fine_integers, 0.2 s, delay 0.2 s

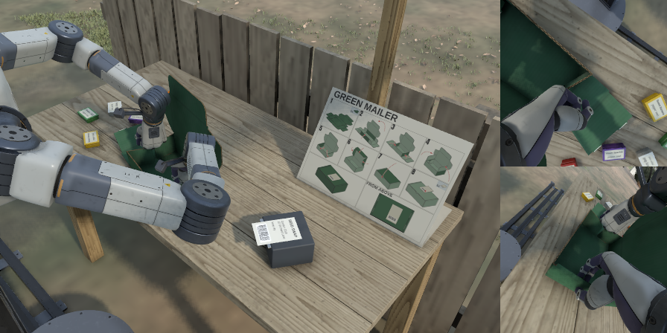R 471 -60 53, 0 -8 -100, 7 99 -8, 16, tips 16 32 122, 24 63 124, 6 63 123, -10 43 56, -22 42 51. L 487 233 65, 13 84 -52, 19 50 85, 0, tips 35 -65 102, 20 -42 64, 6 -40 63, -10 -38 59, -21 -38 54. Base. Camera 28 -958 956, 46 61 -64, 80 -61 -1
47083,-5964,5313,-1066,-31369,1297,1579,1591,3214,12239,2377,6275,12409,568,6313,12258,-1038,4262,5563,-2195,4197,5059,48698,23318,6485,3658,27013,15256,0,3470,-6474,10182,1996,-4196,6352,598,-4026,6348,-1038,-3751,5870,-2139,-3782,5429,0,0,0

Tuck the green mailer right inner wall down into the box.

47308,-6164,5221,-1061,-31391,-985,18,2040,6894,10338,2018,4374,11634,570,4621,11522,-1024,4054,5924,-2071,4012,5486,48592,23820,5469,3896,26970,16076,0,3449,-6524,10143,2095,-4196,6352,602,-4029,6341,-1081,-3780,5956,-2243,-3934,5746,-1,2,1
